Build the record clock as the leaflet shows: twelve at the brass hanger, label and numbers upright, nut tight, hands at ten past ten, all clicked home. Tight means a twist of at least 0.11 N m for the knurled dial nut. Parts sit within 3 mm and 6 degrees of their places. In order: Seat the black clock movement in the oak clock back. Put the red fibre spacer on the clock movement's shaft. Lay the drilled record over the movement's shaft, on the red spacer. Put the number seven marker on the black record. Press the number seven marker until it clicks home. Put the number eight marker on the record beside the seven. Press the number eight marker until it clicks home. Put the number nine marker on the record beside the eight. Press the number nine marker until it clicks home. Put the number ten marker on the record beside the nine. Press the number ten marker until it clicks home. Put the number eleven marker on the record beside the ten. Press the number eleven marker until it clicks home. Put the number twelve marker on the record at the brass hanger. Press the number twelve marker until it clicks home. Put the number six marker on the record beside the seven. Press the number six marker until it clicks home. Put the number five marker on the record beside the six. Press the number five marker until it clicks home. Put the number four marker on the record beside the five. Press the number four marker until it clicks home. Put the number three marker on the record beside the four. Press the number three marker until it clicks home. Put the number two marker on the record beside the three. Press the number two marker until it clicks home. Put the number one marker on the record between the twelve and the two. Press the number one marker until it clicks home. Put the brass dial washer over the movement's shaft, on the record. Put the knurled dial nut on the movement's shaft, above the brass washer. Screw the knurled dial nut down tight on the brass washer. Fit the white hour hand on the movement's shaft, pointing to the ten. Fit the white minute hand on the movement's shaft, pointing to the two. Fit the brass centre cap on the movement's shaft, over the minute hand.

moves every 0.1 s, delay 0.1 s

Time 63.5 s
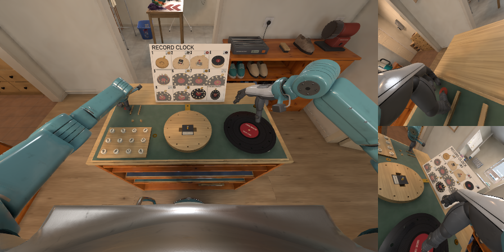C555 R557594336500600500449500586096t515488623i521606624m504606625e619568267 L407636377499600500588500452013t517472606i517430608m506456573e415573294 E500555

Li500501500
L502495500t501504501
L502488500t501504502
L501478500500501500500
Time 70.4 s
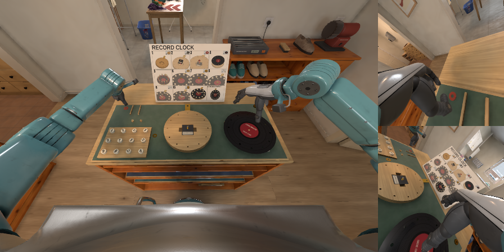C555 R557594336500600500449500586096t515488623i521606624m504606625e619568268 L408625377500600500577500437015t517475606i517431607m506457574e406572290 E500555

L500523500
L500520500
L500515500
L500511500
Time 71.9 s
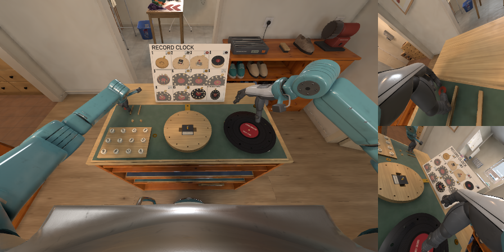C555 R557594336500600500449500586096t515488623i521606624m504606625e619568268 L408636377500600500577500437010t517472606i518436607m506457574e410576290 E500555

Lt500498500i500505500
Lt501497500i501505500
Li501505500
Lt500497500i500505500
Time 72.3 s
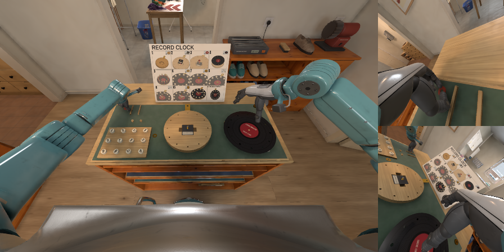C555 R557594336500600500449500586096t515488623i521606624m504606625e619568267 L408636377500600500577500437004t517468606i518441608m506457574e410576290 E500555

Lt500497500i500505500
Lt500496500i501505500
hold
Lt500496500i500502500
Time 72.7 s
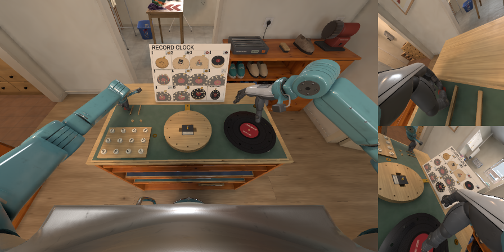C555 R557594336500600500449500586096t515488623i521606624m504606625e619568267 L408636377500600500577500437000t518465607i519447608m506457574e410576290 E500555

L500501500
Lt500496500
Lt500495500
Lt500499499
Lt501497498i501503498m500500498
Lt501497497i501504497m500500497
Lt500498498i500502498
Lt500505501i499494500m500501500
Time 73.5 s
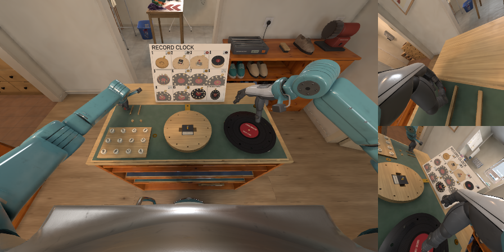C555 R557594336500600500449500586096t515488623i521606624m504606625e619568267 L408636377500600500577500437000t518460606i520449607m506457572e410576290 E500555

Lt499511501i498485501m500500502
Lt500513501i498484501
Lt500511500
Lt500510500i499495500
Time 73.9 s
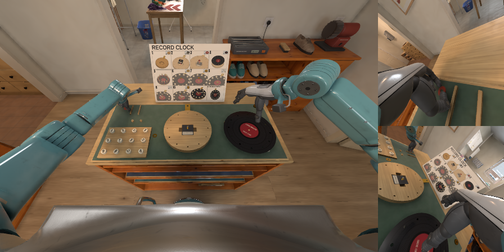C555 R557594336500600500449500586096t515488623i521606624m504606625e619568267 L408636377500600500577500437010t517470606i518434608m506457574e410576290 E500555

Lm500500501
Lt500507501
L503497499t501505500
L502490500
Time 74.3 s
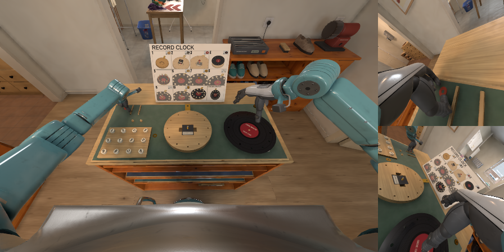C555 R557594336500600500449500586096t515488623i521606624m504606625e619568268 L408636377500600500577500437017t516477606i517432608m506457574e410576290 E500555

L500481500t501501499
L499472500500502500500t500497500
L499472500500504500500t500496500
L500479499500507500500
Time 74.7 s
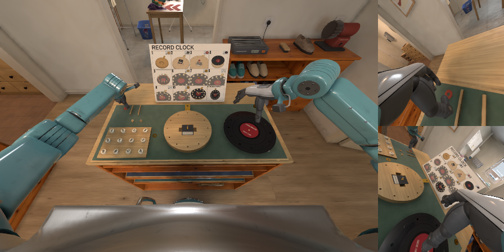C555 R557594336500600500449500586096t515488623i521606624m504606625e619568267 L408627377500600501576500435018t517477606i517431608m506457574e407574289 E500555

L500488499500506500500t500498501
hold
hold
hold
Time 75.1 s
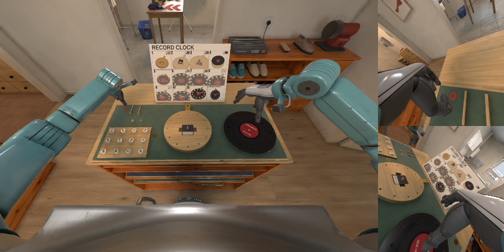C555 R557594336500600500449500586096t515488623i521606624m504606625e619568267 L408623376500600501572500430016t517475607i517431608m506457574e404573288 E500555

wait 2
L500507501
L500516501
L501522500
L500523500
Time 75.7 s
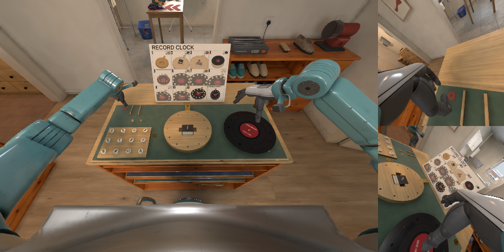C555 R557594336500600500449500586096t515488623i521606624m504606625e619568267 L408626377500600500572500430016t517475607i517431608m506457574e405574288 E500555

L500520500
L500515500
L500511500
L500508500
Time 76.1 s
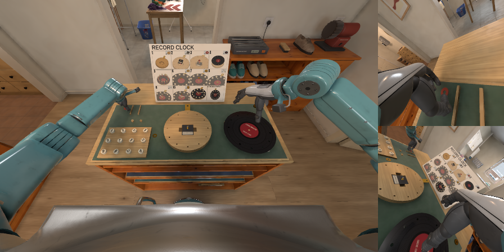C555 R557594336500600500449500586096t515488623i521606624m504606625e619568267 L408634377500600500572500430016t517475607i517431608m506457574e408576288 E500555

L500505500
hold
hold
hold
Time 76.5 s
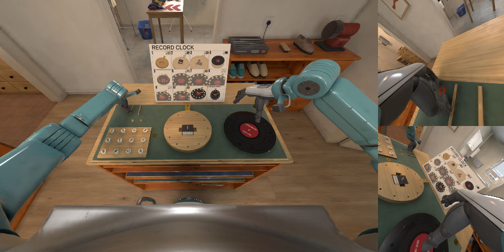C555 R557594336500600500449500586096t515488623i521606624m504606625e619568268 L408636377500600500572500430016t517475607i517431608m506457574e408577288 E500555

hold
Lt501496500i501505500
hold
Lt501496500i501505500
Li500505500
Lt500498500i500505500
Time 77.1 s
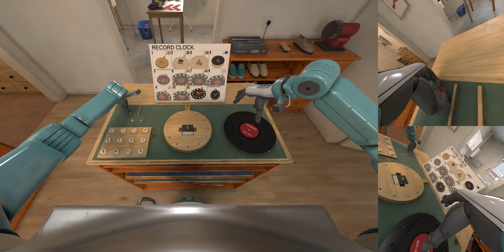C555 R557594336500600500449500586096t515488623i521606624m504606625e619568267 L408636377500600500572500430009t518471607i518437608m506457574e408577288 E500555

Lt499503499i500505500
L500501500i501505500
Lt500499499i500501499
Lt501495499i500501499m500500497
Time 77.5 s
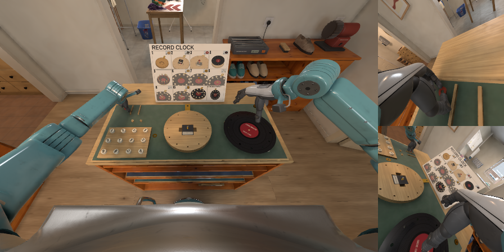C555 R557594336500600500449500586096t515488623i521606624m504606625e619568267 L408636377500600501572500431008t517473606i519442608m506457574e408577288 E500555

Lt501495499i500501499
Lt500496499i500502499m500500497
Lt500497500i500502500m500500497
Lm500500497
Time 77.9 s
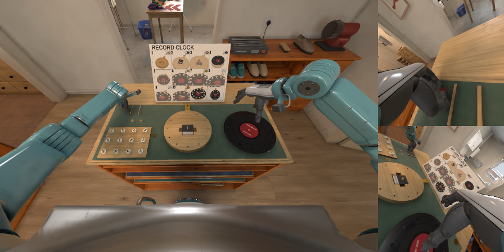C555 R557594336500600500449500586096t515488623i521606624m504606625e619568267 L408636377500600500572500430001t518467605i519444606m506457571e409577288 E500555

Lt500499501i500500501m500500504
L500501500t500496501i500503501
Lt500496501
Lt500496501i500504501
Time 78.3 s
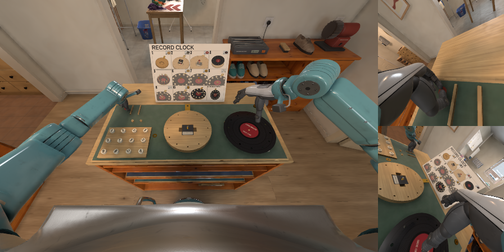C555 R557594336500600500449500586096t515488623i521606624m504606625e619568268 L408636377500600501572500430000t518464606i519446607m507457574e409577288 E500555

Lt500496500
Lt500496500
Lt500496500i500501500
L500502500t500499499i500502499m500500499
Lt501497498i501504498m500500497
L500501500
Li501504498m500500497
Lt500497498m500500497
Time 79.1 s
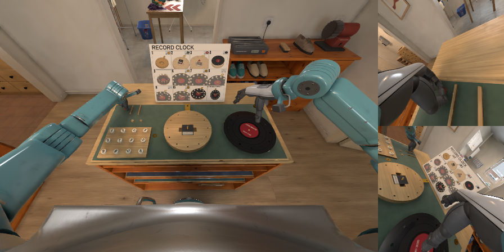C555 R557594336500600500449500586096t515488623i521606624m504606625e619568267 L408636377500600501572500430000t518460606i520449607m507457572e409577288 E500555

Lm500500497
Lm500500497
Lt500498499i500502499
Lt500505501i499494500m500500502
Lt500512501i498485500m500500506
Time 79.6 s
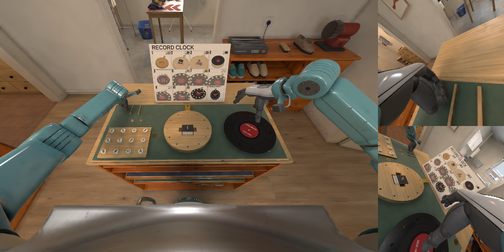C555 R557594336500600500449500586096t515488623i521606624m504606625e619568267 L408636377500600501572500430000t517460606i520449607m507457568e409577288 E500555

Lt500513501i498484500m500500502
Lt500512501m500500502
Lt500510502m500500503
Lt500508500
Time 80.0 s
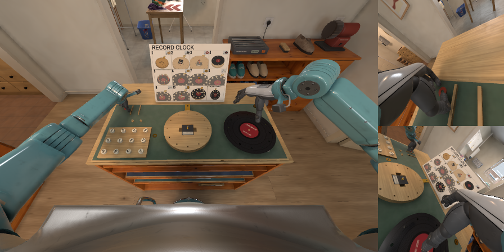C555 R557594336500600500449500586096t515488623i521606624m504606625e619568267 L408636377500600500572500431013t517473607i517433607m507457572e409577288 E500555

hold
L502497500
L502490500t501502499
L501481500t501500499
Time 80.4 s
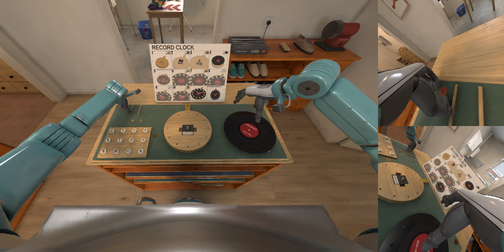C555 R557594336500600500449500586096t515488623i521606624m504606625e619568267 L408635377500600500572500430019t517479606i517432607m507457575e408577288 E500555

L500473500t500497500
L500472500t500496500
L499478499t500497501
L500487499
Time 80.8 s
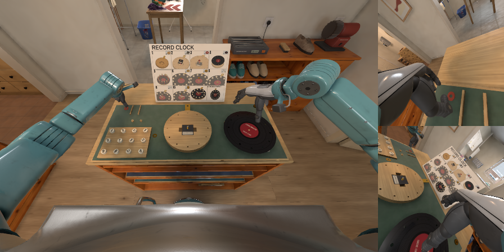C555 R557594336500600500449500586096t515488623i521606624m504606625e619568267 L408625377500600501572500430016t517476606i517432607m507457575e405574288 E500555

hold
hold
hold
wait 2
L500507500
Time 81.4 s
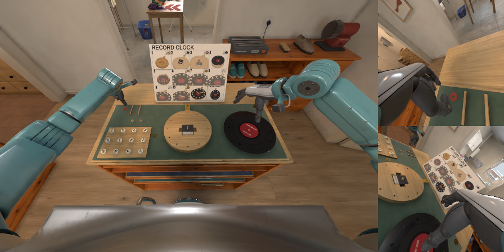C555 R557594336500600500449500586096t515488623i521606624m504606625e619568267 L408623376500600501572500430016t517475607i517432607m507457575e404574288 E500555

L501516499
L501522499
L501524500
L501520500
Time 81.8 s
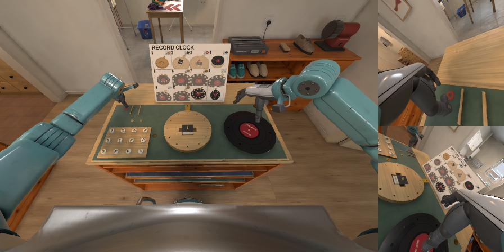C555 R557594336500600500449500586096t515488623i521606624m504606625e619568267 L408628376500600500572500431016t517475607i517432607m507457575e406575288 E500555

L500514500
L500510500
L500509500
L500506500
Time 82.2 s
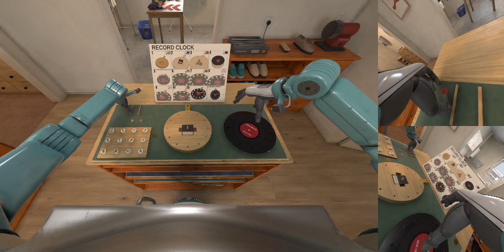C555 R557594336500600500449500586096t515488623i521606624m504606625e619568267 L408635376500600500572500431016t517475607i517432607m507457575e408577288 E500555

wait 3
Lt500499499
hold
hold
Lt500495500i500504500
hold
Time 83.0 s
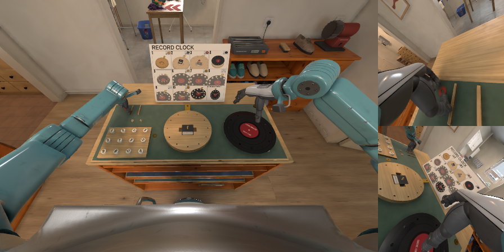C555 R557594336500600500449500586096t515488623i521606624m504606625e619568268 L408636377501600500572500430015t517474606i517432607m507457575e409578288 E500555

Li501504501
Lt501498500i500504500
Li500505500
Lt501498500i501505500
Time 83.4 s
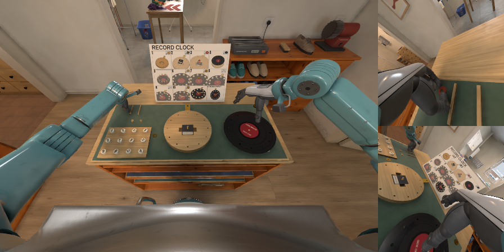C555 R557594336500600500449500586096t515488623i521606624m504606625e619568267 L408636376500600500572500430008t517470606i518437608m507457575e409578288 E500555

Lt500497500i500505500
Lt500497500i501505500
Lt500497500i501505500
Lt500497500i501505500
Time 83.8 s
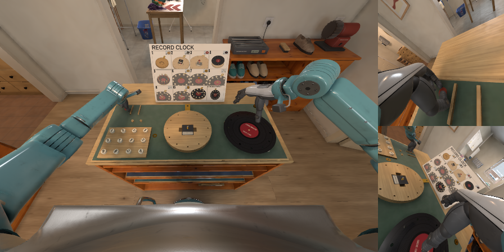C555 R557594336500600500449500586096t515488623i521606624m504606625e619568267 L408636376500600501572500430002t518467606i518443608m507457575e409578288 E500555

L500501499t500497500i500505500
Lt500497500i500503500
Lt500497500
L500501500t500501500
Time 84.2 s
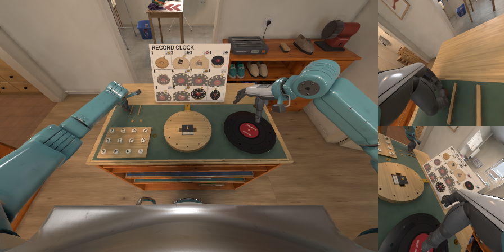C555 R557594336500600500449500586096t515488623i521606624m504606625e619568267 L408636376500600501572500430000t518463606i519449608m507457575e409578288 E500555

L500502500t500499499i500502499m500500499
Lt500498498i500503498m500500497
hold
L500501500t501497499i501503499m500500497
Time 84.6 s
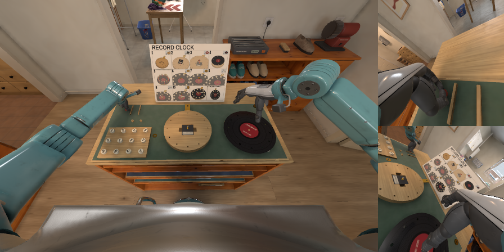C555 R557594336500600500449500586096t515488623i521606624m504606625e619568268 L408636376500600501572500431000t518463606i519449607m507457573e409578288 E500555

Lm500500497
Lt500497499i500503499m500500497
Li500503499m500500497
Lt500498499i500501499
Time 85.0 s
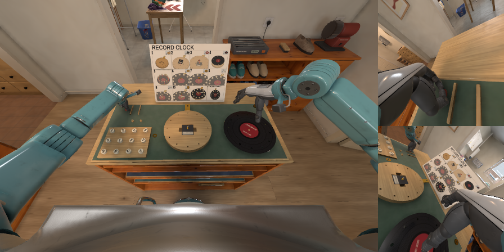C555 R557594336500600500449500586096t515488623i521606624m504606625e619568268 L408636376500600501572500430000t518462606i520451607m507457569e409578288 E500555

Lt500504502i499492501m499500502
Lt500509501i498483501
Lt500511500i498482501m500500502
Lt499510500m500500502
